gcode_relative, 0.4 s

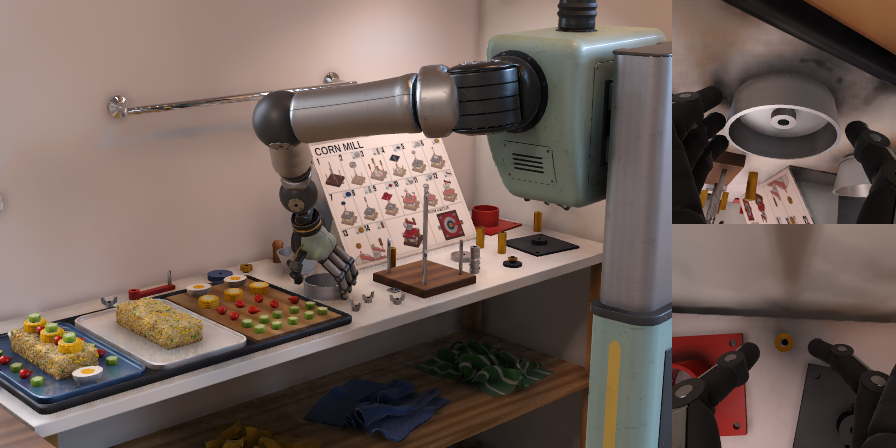R 553 -688 90, -1 -50 -87, -100 0 1, 40, tips 0 -30 145, 23 101 131, 0 28 147, -23 101 131. L 605 37 29, 11 -41 -90, 97 26 0, 101, tips 0 62 145, 23 -57 146, 0 -57 146, -23 -56 146. Base. Camera -925 1640 748, 66 -71 -26, -73 -68 0

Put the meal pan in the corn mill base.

T1 G91 G1 X0.0 Y0.0 Z0.0 A0.0 B0.0 C0.0 S40.0
T2 G91 G1 X-0.5 Y0.1 Z-0.6 A0.0 B0.0 C0.0 S86.9
T2 M100 (thumb) 0.0 -5.2 0.5
T2 M100 (index) 0.0 7.1 -0.1
T2 M100 (middle) 0.0 6.8 -0.1
T2 M100 (ring) 0.0 6.9 -0.1
